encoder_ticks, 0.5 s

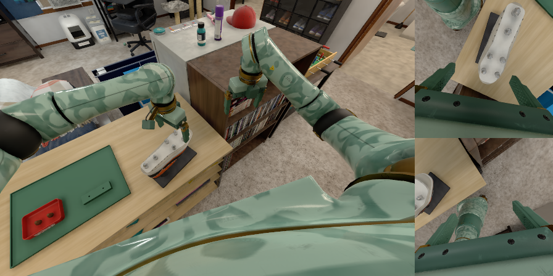R joints 46 38 -33 105 164 164 147, 441 -269 314, 0 0 -100, 0 -100 0, 110. L joints 79 10 -88 86 112 -108 -121, 435 -2 280, 0 1 -100, 79 62 1, 110. Torso joints 506. Base. Camera 91 -22 711, 53 -17 -83, -31 -95 0
2568,2479,1667,3238,3917,3912,3716,110,2950,2165,1042,3028,3323,821,666,110,506,0,0,2048

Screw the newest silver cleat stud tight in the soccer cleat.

done
